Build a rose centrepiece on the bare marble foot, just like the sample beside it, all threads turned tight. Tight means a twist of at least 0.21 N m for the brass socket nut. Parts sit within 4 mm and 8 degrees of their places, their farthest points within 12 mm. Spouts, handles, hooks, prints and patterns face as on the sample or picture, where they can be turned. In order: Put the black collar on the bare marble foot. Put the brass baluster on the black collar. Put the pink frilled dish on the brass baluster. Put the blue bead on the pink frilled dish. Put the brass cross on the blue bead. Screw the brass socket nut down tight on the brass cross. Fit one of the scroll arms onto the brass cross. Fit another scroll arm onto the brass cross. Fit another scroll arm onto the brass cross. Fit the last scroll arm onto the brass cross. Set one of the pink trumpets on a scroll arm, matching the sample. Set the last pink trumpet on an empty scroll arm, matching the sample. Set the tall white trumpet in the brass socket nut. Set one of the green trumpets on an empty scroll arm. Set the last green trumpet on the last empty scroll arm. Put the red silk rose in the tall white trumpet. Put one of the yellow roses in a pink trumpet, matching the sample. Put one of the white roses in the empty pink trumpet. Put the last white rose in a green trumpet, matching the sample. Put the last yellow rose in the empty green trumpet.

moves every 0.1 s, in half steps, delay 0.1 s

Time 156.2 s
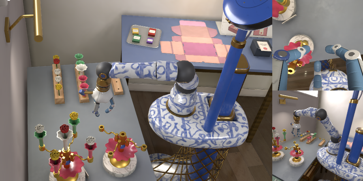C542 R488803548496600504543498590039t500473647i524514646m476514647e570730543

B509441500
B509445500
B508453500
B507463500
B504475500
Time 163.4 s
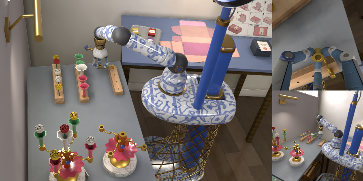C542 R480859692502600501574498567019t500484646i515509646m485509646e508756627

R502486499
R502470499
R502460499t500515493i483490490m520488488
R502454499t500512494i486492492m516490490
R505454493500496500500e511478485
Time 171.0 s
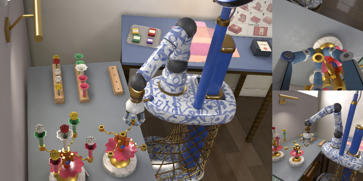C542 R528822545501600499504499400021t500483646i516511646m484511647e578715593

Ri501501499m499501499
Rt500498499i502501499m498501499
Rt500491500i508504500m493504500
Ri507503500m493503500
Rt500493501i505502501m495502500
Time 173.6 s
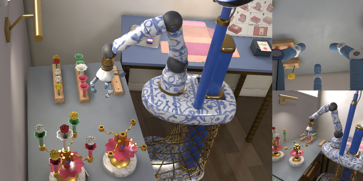C542 R483823601489599494458490410060t500462647i533519647m467519647e559715602

R437520580495520504500e444524496
R437522580494520505500e437526504
R437526580495520507500
R443530575497520505500
R451536563497514503500
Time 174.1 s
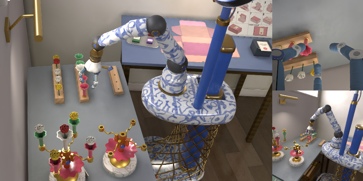C542 R468829621485599492443485419061t500462647i533519647m467519647e542723603

R462540548497508503500
R478536527500504503500
R491530511
R497516503
hold
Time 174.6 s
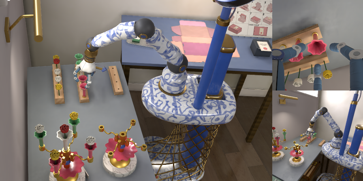C542 R462838628484598492440484421061t500462647i533519647m467519647e533729606

hold
hold
R502510499
R500522497500502500500
R499532498
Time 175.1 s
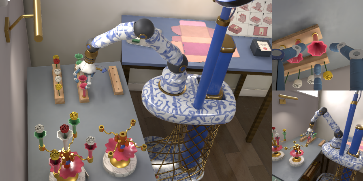C542 R462841627483598492440484422061t500462647i533519647m467519647e532729606

R500536500
R502532499e485516497
R501526502e486514496
R500514500
hold
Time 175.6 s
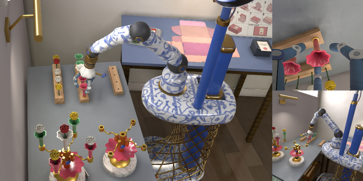C542 R462848627483598492440484422061t500462647i533519647m467519647e528733605

hold
Rt500503500i497498500m502499500
Rt500505500i495497500m504497500
Rt500505500
Rt500505500i495497500m504497500
Rt500505500i495497500m504498500
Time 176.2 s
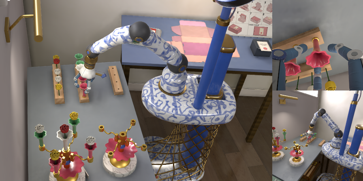C542 R462848627483598492440484422050t500467647i528517647m471517646e528733605

Rt500505500i495497500m504498500
Rt500505500i495497500m504498500
Rt500505500i495497500m504498500
Rt500505500i495497500m504498500
Rt500505500i495497500m504498500
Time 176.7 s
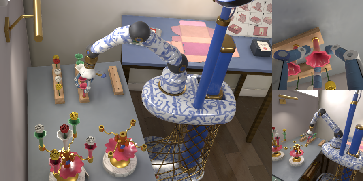C542 R462848627483598492440484422035t500475647i521512647m476514646e528733605

Rt500505500i495497500m504498500
Rt500505500i495497500m504498500
Rt500505500i495497500m504498500
Rt500501499i497498498m502499499
Rt500504498i493496496m507496497
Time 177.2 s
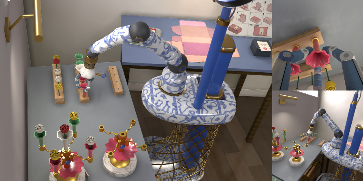C542 R462847627483598492440484422028t500480647i517510648m479512647e528733605

Rt500505497i492495495m508495496
hold
Rt500505498i493496497m505497498
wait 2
R500486500
R500470500
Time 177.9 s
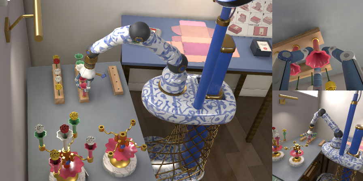C542 R462847627483598492440484422025t500480646i517510646m480511646e528732605

R500458500
R502452499
R505448490t500506498m506497498
R510446481i493495497
R519446463
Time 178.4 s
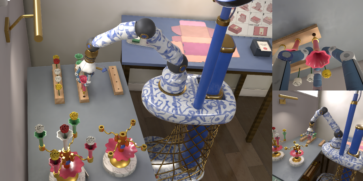C542 R463834625483598492440483422025t500480646i517510646m480511646e536726605

R525446450t500505498e551472480
R532448436e560472478
R539450425e564472482
R542454420e566474485
R544458416
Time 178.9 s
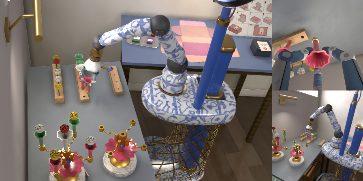C542 R473819605483598492440483422025t500480646i517510647m480511646e553718600

R544462410
R546466409
R544468410
R541468410502500499500
R539466407e535498483
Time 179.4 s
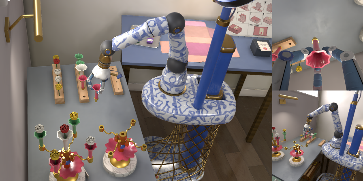C542 R485809580483598493440484422025t500480646i517510647m480511646e567714600

R537466405
R532466405
R529468404
R528468403
R526468404499498498500e513516460
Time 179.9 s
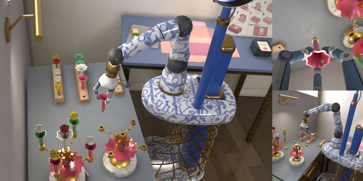C542 R493801556484598494440485422025t500480646i517510647m480511646e574715593

R522466402
R518468401500500500500
R516468402
R515468400
R514470399499500498500
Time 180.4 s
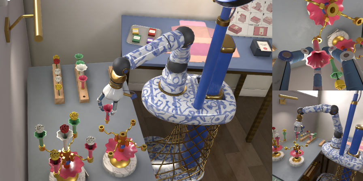C542 R499792529484599494440486421025t500480646i517510647m480511646e574722580

R512474400
R511478402e473554441
R510484404
R510496413
R506506427
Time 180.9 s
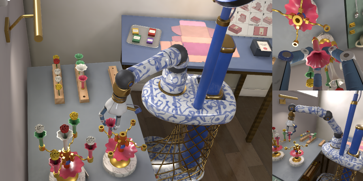C542 R502787502485599495440486421025t500480646i517510647m480511646e566738565

R504520446
R503530463
R502532480500500500500
R501528492
R500516497
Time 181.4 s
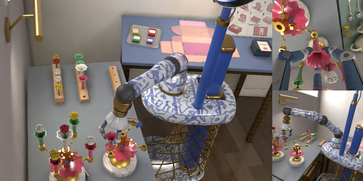C542 R503795493485599495440487421025t500480646i517510647m480511646e562746560

hold
R500498503
hold
hold
R498502501500498497500
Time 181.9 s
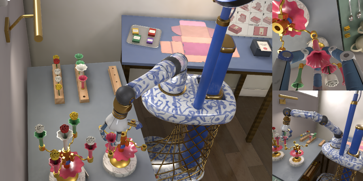C542 R503795493485599495440486421025t500480646i517509647m480511646e563746560

R497508503502498493500
R498512501502500493500
R500514500
R501516502
R501520502
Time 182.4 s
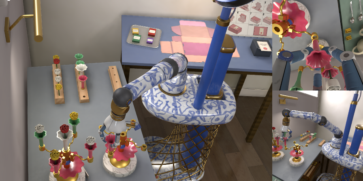C542 R503799493489599496440490421025t500480646i517509647m480511646e561748559

R501522502
R501520502
R501512502
hold
hold
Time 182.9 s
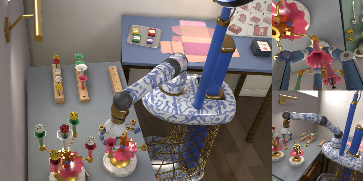C542 R503803494489599496440490421025t500480646i517509647m480511646e562747559

Rt500504498i494496497m504498499
Rt500501499i498498499m501499499
Rt500499500i501500500m499500500
Rt500499500i501501500m499501500
Rt500498500i502501500m498501500
Rt500498500i502501500m498502500
Rt500494500i506504500m495503500
